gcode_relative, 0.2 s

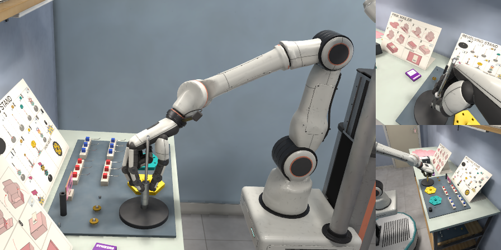R 530 140 108, -2 34 -94, 100 8 1, 12, tips 21 50 177, 34 82 178, 8 85 178, -14 61 80, -31 59 73. Base. Camera 543 1111 721, -11 -91 -40, -99 8 9

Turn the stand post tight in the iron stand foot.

G91 G1 X-0.3 Y0.0 Z-0.1 A0.0 B-0.4 C-6.6 S0.1
